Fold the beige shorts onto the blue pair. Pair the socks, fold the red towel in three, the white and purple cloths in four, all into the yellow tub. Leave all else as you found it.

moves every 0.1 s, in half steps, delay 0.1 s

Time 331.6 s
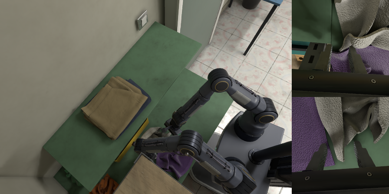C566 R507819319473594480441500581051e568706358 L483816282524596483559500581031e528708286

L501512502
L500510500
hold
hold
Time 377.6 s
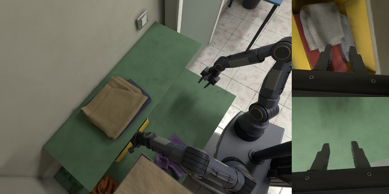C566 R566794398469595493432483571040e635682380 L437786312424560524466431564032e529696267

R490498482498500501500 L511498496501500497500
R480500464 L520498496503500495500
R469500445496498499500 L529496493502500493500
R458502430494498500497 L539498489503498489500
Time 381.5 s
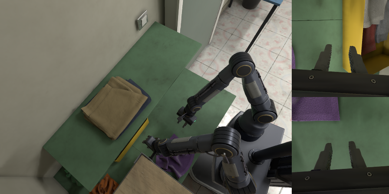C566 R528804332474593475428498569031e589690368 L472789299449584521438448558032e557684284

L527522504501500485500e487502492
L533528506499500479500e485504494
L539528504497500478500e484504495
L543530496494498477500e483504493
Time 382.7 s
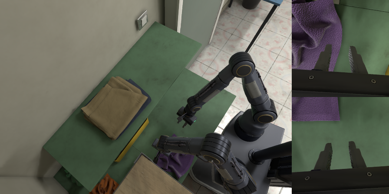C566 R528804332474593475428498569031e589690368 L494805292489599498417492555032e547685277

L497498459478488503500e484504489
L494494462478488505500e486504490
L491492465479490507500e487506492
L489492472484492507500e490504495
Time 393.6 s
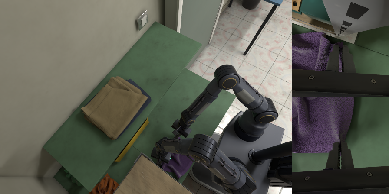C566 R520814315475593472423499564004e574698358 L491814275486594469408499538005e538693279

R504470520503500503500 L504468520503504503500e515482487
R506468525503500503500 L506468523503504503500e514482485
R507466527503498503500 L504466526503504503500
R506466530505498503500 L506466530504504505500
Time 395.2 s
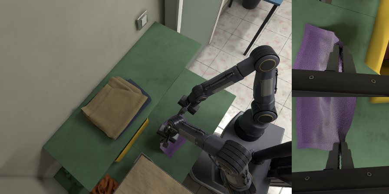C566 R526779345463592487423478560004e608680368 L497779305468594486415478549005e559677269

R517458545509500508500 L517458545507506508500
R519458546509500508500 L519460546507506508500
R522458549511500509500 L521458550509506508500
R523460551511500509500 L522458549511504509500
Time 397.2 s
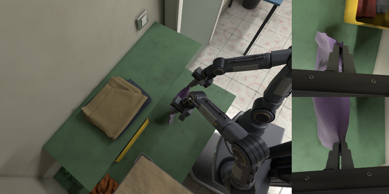C566 R542759380450587501428458556004e640675365 L512759339453588503425458551005e573675274

hold
hold
hold
hold
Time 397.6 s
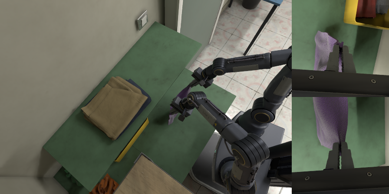C566 R542759380450587501428458556004e640675365 L511759338453588503425458551005e573675274

hold
hold
hold
hold
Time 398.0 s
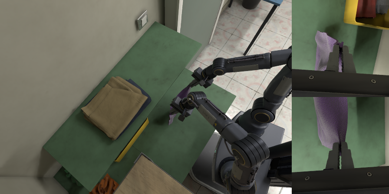C566 R542759380450587501428458556004e640675365 L511759338453588503425458551005e573675274

hold
hold
hold
hold
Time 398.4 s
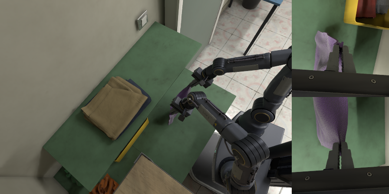C566 R542759380450587501428458556004e640675365 L511759339453588503425458551005e573675274

hold
hold
hold
hold
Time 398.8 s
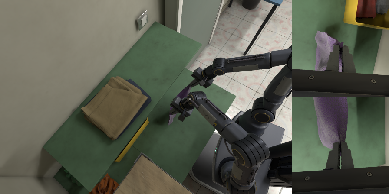C566 R542759380450587501428458556004e640675365 L511759339453588503425458551005e573675274

hold
hold
hold
hold
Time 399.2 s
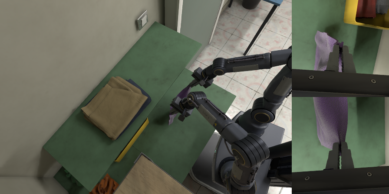C566 R542759380450587501428458556004e640675365 L511759339453588503425458551005e573675274

hold
R504504501 L504506499
R507512502499500498500 L506514500497500499500
R511520501496500495500 L510520499496500495500
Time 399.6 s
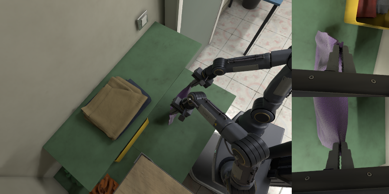C566 R542760380450587501428458556004e640675365 L512760339453588503425458551005e573675274

R514524498496500493500 L513524496496500493500
R520524489496500495500 L520524489496500495500
R526520483497500497500 L526520483496500495500
R527518481497500497500 L529518480498500494500
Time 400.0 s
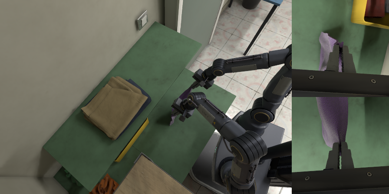C566 R546766380454589498427463557004e639675366 L515766338457590499423463552005e572676276

R527520481498500494500 L527520481498500494500
R524522484498500494500 L524522484496500495500
R524522484496500495500 L522524484496500495500
R524522484496500495500 L522522484496500495500e496500499
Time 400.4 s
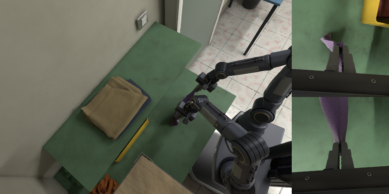C566 R551770376457590496425467558004e641675365 L520770334460592497422468553005e573675276

R522522484496500495500 L524522484e496500499
R522524484496500495500 L522524484499500496500e498502501
R522526484496500495500 L522524484498500494500
R522524484496500495500 L522524484496500495500
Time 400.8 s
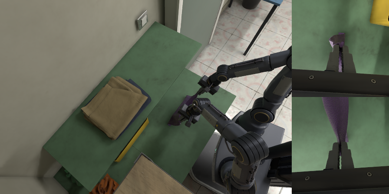C566 R556776373461592494424472559004e641675365 L525776331463593496421471554005e573675275

R520522485497500497500 L520524485496500495500
R522524484497500497500 L520524485496500495500
R520524483496500495500 L520524483496500495500
R520524483496500493500 L522524482498500494500
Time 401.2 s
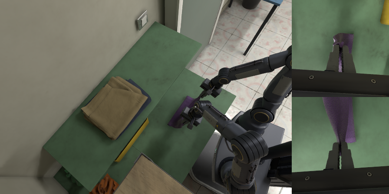C566 R560781370463592491424475560004e640675366 L529781328467594493420476554005e573676277

R522524482496500493500 L522524482498500494500
R522526482496500495500 L520524483496500495500
R520524485496500495500 L522526484496500495500
R522524484496500495500 L520526485496500495500
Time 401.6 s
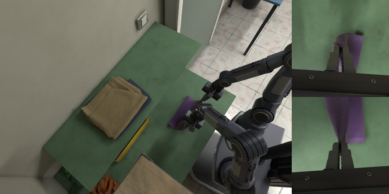C566 R564787367467594489423480560004e638675367 L534787325470595491419480555005e573677278

R522524482496500495500 L520524483496500495500
R520526483496500495500 L520524483496500495500
R520526485496500493500 L520524483496500493500
R520524485496500493500 L520526483496500493500
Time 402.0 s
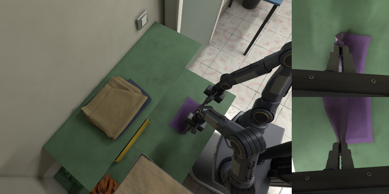C566 R569793364470594486422484561004e636676369 L538792322474596488418485555005e573678280

R520524483496500495500 L520524485498500494500
R517518486497500497500 L517518488499500496500
R511514490497500497500 L513514489497500497500
R506506494
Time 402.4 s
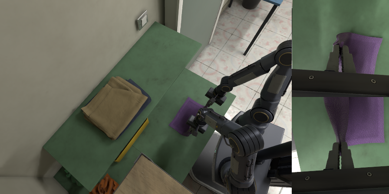C566 R572797361473595483422489561004e632677371 L542797319478596486418489556005e572679283

hold
R501498497
hold
hold
R494498502 L494498502503500501500
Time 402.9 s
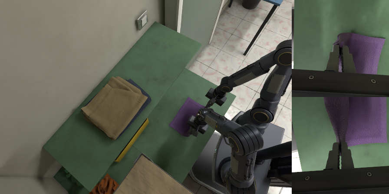C566 R573798361474595483422489561004e632677372 L542798319478596485418490556005e572679283

R490496508503500503500 L489498506503500503500
R483496512504500505500 L483498512504500505500
R478496516504500507500 L478496518504500507500
R476498516504500505500 L476498518504500507500
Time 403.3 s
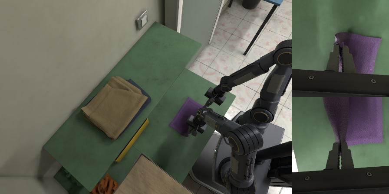C566 R570798363472595485422487561004e631677372 L540798321476596487418487555005e572679284

R478500516506500504500 L478500516504500507500
R476502516506500506500 L476502516504500507500
R476504518504500507500 L476504516504500507500
R476508518504500507500 L476508516504500505500
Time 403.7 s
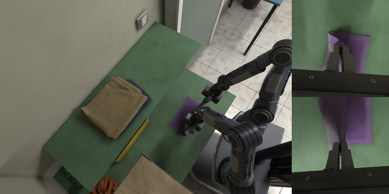C566 R565798367468594488422481560004e628678373 L534798325471595490419481555005e573681287

R478510516506500506500 L478510516506500504500
R479512513506500506500 L480512515506500506500
R479512513504500505500 L479512513504500507500
R480514515504500507500 L480514515504500507500
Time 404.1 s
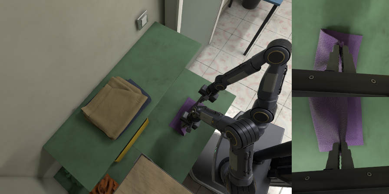C566 R560800371464593491423476559004e624680376 L529800329467594493419476554005e572683291

R480514515507500508500 L480516515504500507500
R482516514507500508500 L482518514505500509500
R481518513506500506500 L481520513507500508500
R483520512506500506500 L484520509506500506500
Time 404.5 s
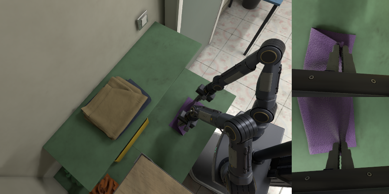C566 R555804374459591494425470558004e618682379 L525804333462592496421470553005e573687296

R486522509 L485522507504500505500
R491524505503502503500 L491524505
R495524504 L495526504e489518518
R496524501 L496526501e489518516
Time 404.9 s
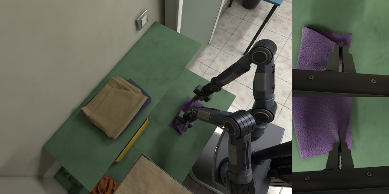C566 R552809377456590497426466558004e611686381 L522809335459591498422466552005e574691302

R498526501 L498526501e494518519
R500522500 L500522500e497516518
R499516498 L499516498e500512513
hold
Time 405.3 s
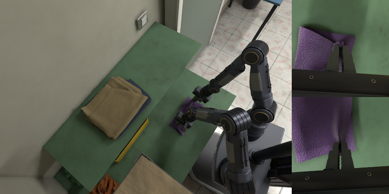C566 R551815377456590497426466558004e606689383 L521815335459591498422466552005e572695306

R501500497
L501498497
hold
R499498498500498500510 L501500497500500500505
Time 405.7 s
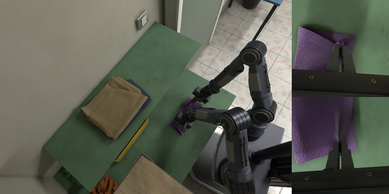C566 R552816377456590498426466558004e605690383 L521816335459591498422466552005e573695306

R497498499500498500507 L498498501
R496496501500500500523 L496498501500500500521
R493494504499500498500 L492494502499500498500
R490490508497500499535 L491490505499500496532
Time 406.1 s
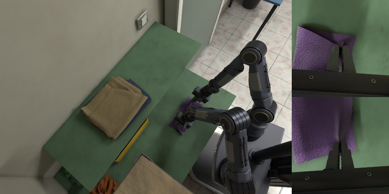C566 R551816377456590497426466558004e605690384 L520816336459591498422466552005e572696306

R490484508497500497500 L487484506497500497500
R492478507496500495513 L487480504496500495511
R494470508496502495500 L490472503499502496500
R500464513496502493500 L496468499501504497504
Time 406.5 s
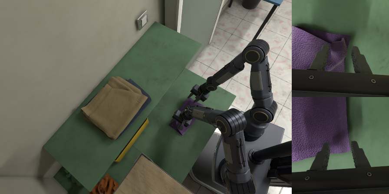C566 R549813380459591495425470558041e608690385 L518813337462592496421470553043e567694304

R507456523495502491500 L501464502502506499500
R514452529494504489500 L503464501504508499504
R521456531495506491500 L503466501506512498500
R525460532496506493500 L502468499506514500504
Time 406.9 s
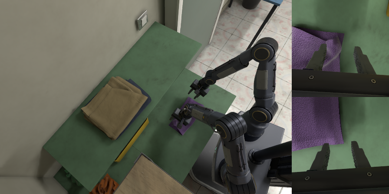C566 R549806383464593492424475561041e617687385 L517807338463593498422470555051e566690298

R531468532496508495500 L504474501504514501500
R537472530499508496500 L508478499504514501503
R546476531499508498500 L510480499504516501500
R551480528497510499500 L513482500504518501500
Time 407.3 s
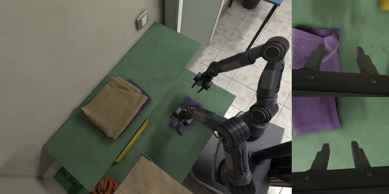C566 R557797392468594492427481566041e626684383 L518800338463593506429468563058e566685292

R545486523499510498500 L513488500504514499500
R535490516500506500500 L508492499504510499500
R520496508500504500500 L503496497502506499500
hold
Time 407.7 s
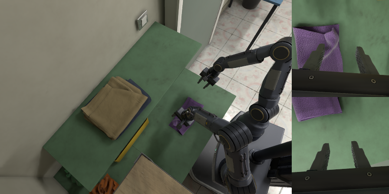C566 R566794397468595493431482570041e634681380 L520798339465593513436466569058e565683287

hold
hold
hold
L504500499500502500500
L509502501500504500500
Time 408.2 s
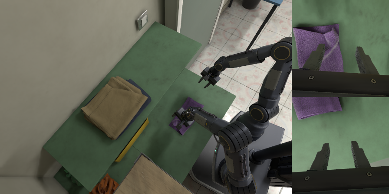C566 R567794398468595493432483571041e634681379 L520797339465593513437466570058e565683287

L515504506499508498500
L520506510501514496500e502502506
L526508515503518495500e506502506
L532508519503520495500e507502508
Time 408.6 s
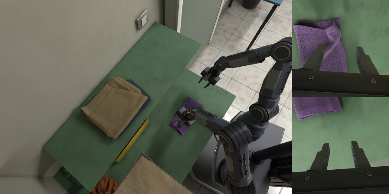C566 R567794398468595493432483571041e634681379 L524799341468593516442467575058e565683288

L537510522503524495500e507504508
L540510525505528496500e508504510
L542510526508532498500e509504510
L541508529508532499500e510504511
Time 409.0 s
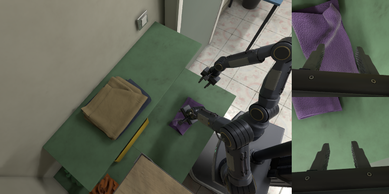C566 R567794398468595493432483571041e634681379 L532801347475594524456466584058e567684290

L540506531509534501500e511504513
L540506533510536505500e513506515
L535504531509536510500e513506515
L533502529510534511500e514506512
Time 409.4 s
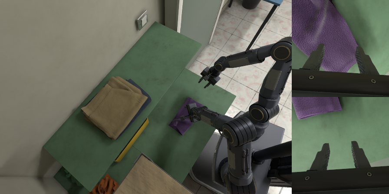C566 R567794398468595493432483571041e634681380 L539803353480592535476461589058e570684292

L526500529509534516500e514506512
L521502525509534520500
L515498520506530525500
L509498516505528528500e521506514
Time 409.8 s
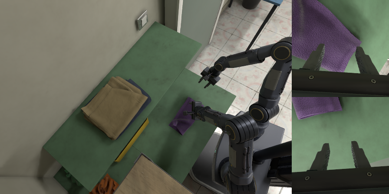C566 R567794398468595493432483571041e634681379 L545803360479586547508454588058e574686295

L504498511503526528500e513508513
L495500504500522532500e513508513
L493500498496520533500e519508513
L489500493492518534500e519508513
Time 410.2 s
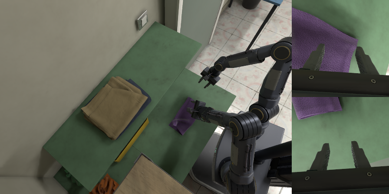C566 R567794398468595493432483571041e634681379 L545804363469580552534458584058e578687298

L488498489490516533500e518506511
L487498485487514532500e518506509
L486500482487512530500e516506510
L487500479486510528500e516506510
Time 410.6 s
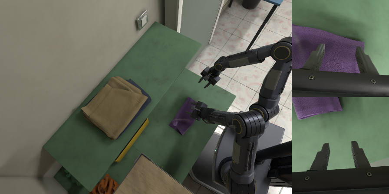C566 R567794398468595493432483571041e634681379 L543804361457575550551475582058e582688300

L489498480487508523500e515506508
L490500482487506519500e513506506
L490500482489504516500e510506505
L493500484490504514500e508504504
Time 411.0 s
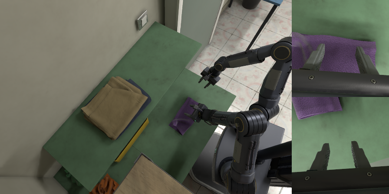C566 R567794398468595493432483571041e634681380 L540804357447572545559492581058e584690302

L496498487493502511500e505502503
L499498492496502506500
hold
hold
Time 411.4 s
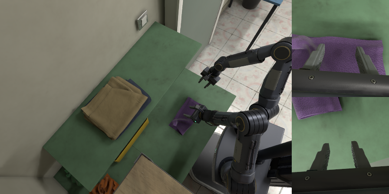C566 R567794398468595493432483571041e634681379 L539804355444571543560500580058e586690302

L499510498
L499522498
L502534499
L502542499
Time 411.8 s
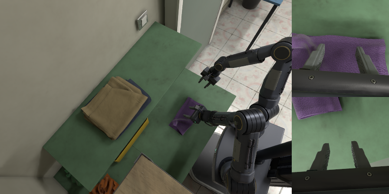C566 R567794398468595493432483571041e634681379 L539806355444571542560500580058e585692304

L501538497
L501532497
L501526497
L501522497
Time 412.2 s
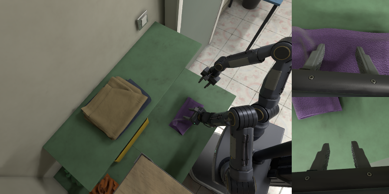C566 R567794398468595493432483571041e634681379 L539815355444571543560500580058e581698310

L501516497
L501512497
L499508498
hold
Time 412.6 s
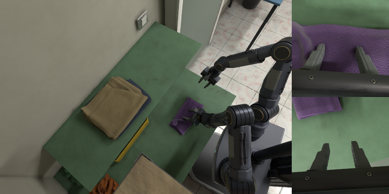C566 R567794398468595493432483571041e634681379 L539819355443571543560500580058e580701312

R499498498 L501502497500500500503
L501504497500500500503
L501504497499500498503
L501502497499500498503
